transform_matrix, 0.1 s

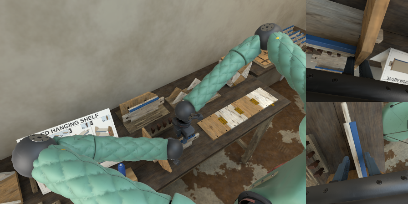R 561 -28 125, 0 -1 -100, -100 1 0, 38. L 605 102 104, 64 -1 -76, 1 100 -1, 12. Base. Camera 97 416 1045, 59 -36 -72, -54 -84 -3
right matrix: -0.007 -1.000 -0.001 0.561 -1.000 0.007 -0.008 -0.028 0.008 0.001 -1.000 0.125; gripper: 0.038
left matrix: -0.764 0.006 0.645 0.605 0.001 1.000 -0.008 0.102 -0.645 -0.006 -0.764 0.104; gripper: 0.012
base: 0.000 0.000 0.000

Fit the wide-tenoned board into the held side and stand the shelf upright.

right matrix: -0.006 -1.000 -0.002 0.580 -1.000 0.006 -0.009 -0.028 0.009 0.002 -1.000 0.158
left matrix: -0.764 0.005 0.645 0.604 0.000 1.000 -0.009 0.101 -0.645 -0.007 -0.764 0.105; gripper: 0.000
